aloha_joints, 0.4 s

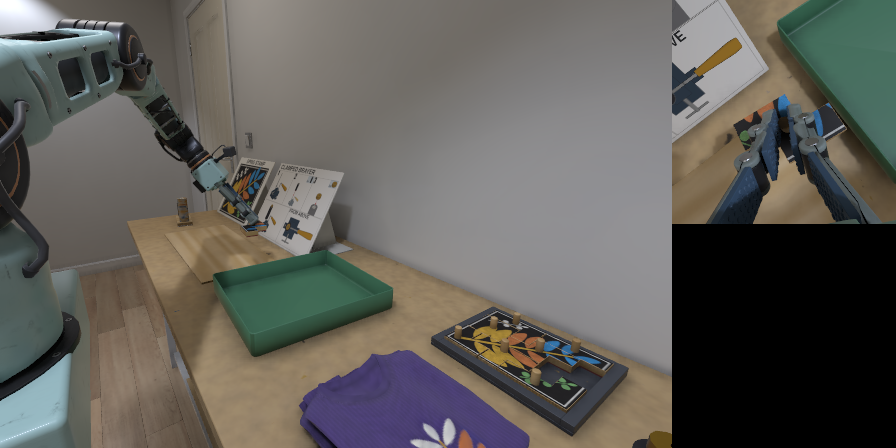R joints -65 65 0 49 140 -72 105, 467 541 160, 55 -26 -79, -42 -91 1, 11. Torso joints 397. Base. Camera 135 -317 385, 57 78 -27, 81 -59 0
[-1.136, 1.140, 0.008, 0.847, 2.435, -1.252, 1.829, 0.08, 0.397, 0.000, 0.000, 0.000]

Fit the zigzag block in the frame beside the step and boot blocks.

[-1.136, 1.140, 0.008, 0.846, 2.435, -1.254, 1.829, 0.00, 0.397, 0.000, -0.053, 0.000]
